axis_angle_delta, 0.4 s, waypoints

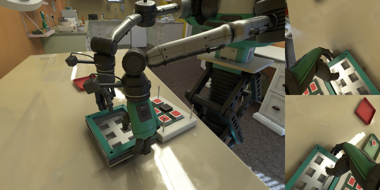R 606 -93 62, 1 51 -86, 1 -86 -51, 54, tips 15 13 124, 24 81 125, 6 81 125, -10 40 66, -21 39 59. L 613 81 62, -2 -50 -87, -2 -87 50, 53, tips 15 -13 124, 24 -81 125, 6 -81 125, -10 -40 66, -21 -39 60. Base. Camera 780 372 380, -51 -72 -47, -82 58 1

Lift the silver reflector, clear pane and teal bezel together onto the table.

right position: 0.2 -0.1 0.6; gripper: 5.3; thumb: 0.0 0.0 0.0; index: -0.1 -0.1 0.0; middle: 0.0 0.0 0.0; ring: 0.0 0.0 0.0; little: 0.0 0.0 0.0
left position: 0.1 -0.1 0.6; gripper: 5.2; thumb: 0.0 0.0 0.0; index: 0.0 0.1 0.0; middle: 0.0 0.0 0.0; ring: 0.0 0.0 0.0; little: 0.0 0.0 0.0
base: 0.0 0.0 0.0
